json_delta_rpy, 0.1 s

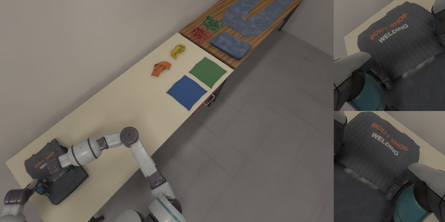R 771 93 892, -34 0 -94, 94 0 -34, 40, tips 22 28 153, 30 88 155, 6 88 154. L 770 281 893, -35 0 -94, -94 0 35, 41, tips 22 -27 154, 30 -88 155, 6 -88 154. Base. Camera 190 -249 2178, 28 -33 -90, -73 -68 2

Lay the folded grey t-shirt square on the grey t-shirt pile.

{"right": {"position": {"x": 0.3, "y": 0.0, "z": 1.2}, "rotation": {"roll": 0.1, "pitch": -0.8, "yaw": 0.0}}, "left": {"position": {"x": -0.2, "y": 0.0, "z": 1.3}}}
